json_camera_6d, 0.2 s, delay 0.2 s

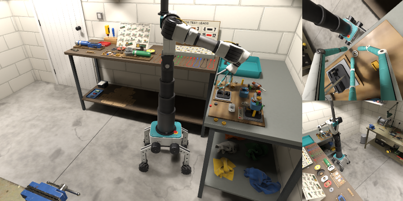R 539 -120 1604, -48 73 49, 88 41 25, 40, tips 0 -26 199, 23 13 199, -23 13 199. Base. Camera 1658, -2 -84 -54
{"arm": {"position": [0.539, -0.120, 1.604], "rotation": [0.020, -0.545, 0.838, 0.877, 0.412, 0.247], "gripper": 0.040, "thumb": [0.000, -0.026, 0.199], "index": [0.023, 0.013, 0.199], "middle": [-0.023, 0.013, 0.199]}, "base": [0.000, 0.000, 0.000]}

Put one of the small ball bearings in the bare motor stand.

{"arm": {"position": [0.539, -0.119, 1.605], "rotation": [0.020, -0.545, 0.838, 0.877, 0.412, 0.247], "gripper": 0.040, "thumb": [0.000, -0.026, 0.199], "index": [0.023, 0.013, 0.199], "middle": [-0.023, 0.013, 0.199]}, "base": [0.000, 0.000, 0.000]}
